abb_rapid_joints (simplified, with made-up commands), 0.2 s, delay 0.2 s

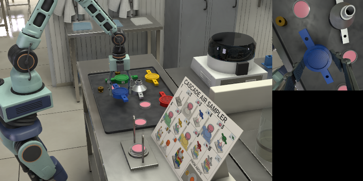R joints 5 28 -17 116 13 38 86, 434 -141 75, 0 1 -100, 89 -45 -1, 80. Torso joints 413. Base. Camera -413 -1474 910, 51 72 -47, 81 -58 -1
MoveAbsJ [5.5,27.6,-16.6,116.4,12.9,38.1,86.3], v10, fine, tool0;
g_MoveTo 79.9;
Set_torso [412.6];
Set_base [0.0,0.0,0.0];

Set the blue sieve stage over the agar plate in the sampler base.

MoveAbsJ [12.2,21.6,-20.5,115.3,10.8,45.2,79.3], v300, fine, tool0;
g_MoveTo 68.3;
Set_base [0.0,-0.1,0.0];
